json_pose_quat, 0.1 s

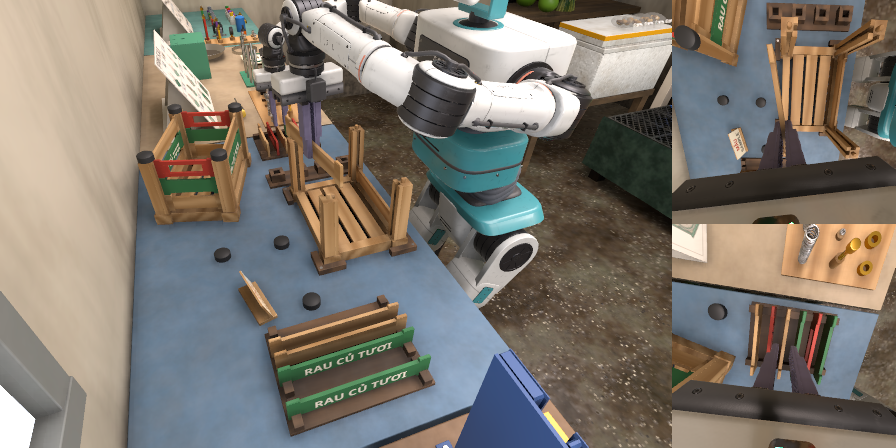R 424 -454 90, 0 0 -100, -100 -2 0, 20. L 447 38 246, -1 0 -100, -98 -19 1, 6. Base. Camera 632 772 667, -24 -73 -64, -95 31 -1
{"right": {"position": [0.424, -0.454, 0.090], "rotation": [0.000, 0.716, -0.698, 0.000], "gripper": 0.020}, "left": {"position": [0.447, 0.038, 0.246], "rotation": [0.000, 0.772, -0.635, -0.004], "gripper": 0.006}, "base": [0.000, 0.000, 0.000]}

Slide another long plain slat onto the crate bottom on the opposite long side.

{"right": {"rotation": [0.001, 0.716, -0.698, 0.001]}, "left": {"position": [0.443, 0.000, 0.238], "rotation": [0.003, 0.726, -0.688, 0.002], "gripper": 0.000}}
